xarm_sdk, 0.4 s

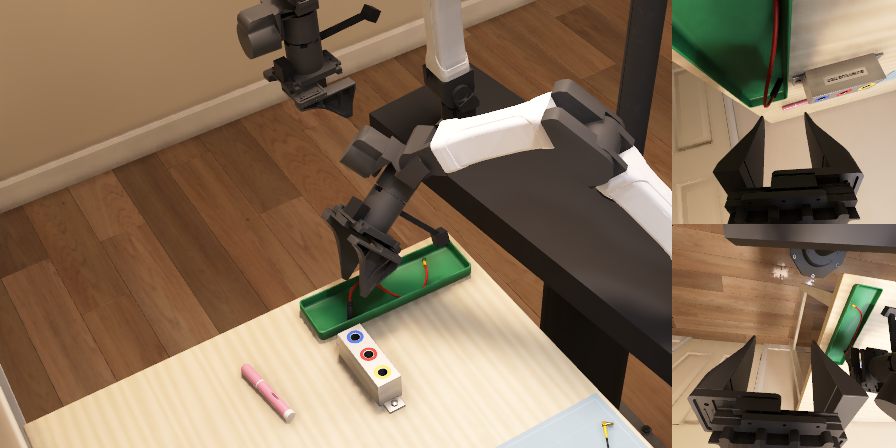R 302 -324 222, -1 5 -100, 7 100 5, 75. L 441 -88 77, 77 5 -64, 8 98 18, 54. Camera 1085 915 1346, -38 -62 -69, -81 58 -7
right.set_servo_cartesian([301.5, -324.0, 221.7, 177.3, -1.0, 176.2])
right.set_gripper_position(850)
left.set_servo_cartesian([440.6, -88.2, 76.6, 164.0, 48.5, 163.0])
left.set_gripper_position(612)

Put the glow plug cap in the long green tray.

right.set_servo_cartesian([301.4, -324.0, 221.7, 177.3, -1.0, 176.2])
left.set_servo_cartesian([420.4, -64.4, 117.6, 173.1, 39.8, 169.1])
left.set_gripper_position(818)
